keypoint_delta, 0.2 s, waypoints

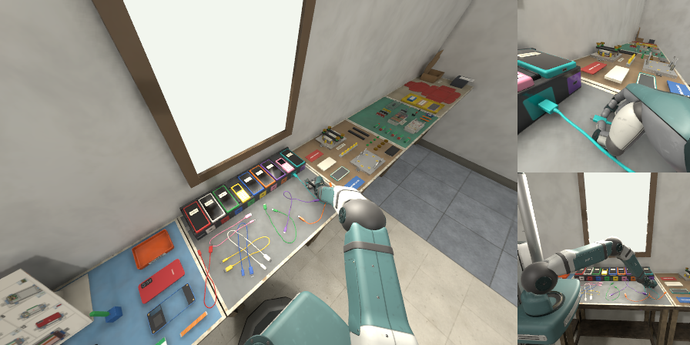R 297 829 607, -38 83 41, 72 -1 69, 2, tips 18 34 106, 19 57 108, 6 46 62. Base. Head 52 50. Camera 826, 0 77 64, 100 0 0

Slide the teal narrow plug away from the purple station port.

R500507498503501501496502495t501516491i503483490m500500501 B500500500
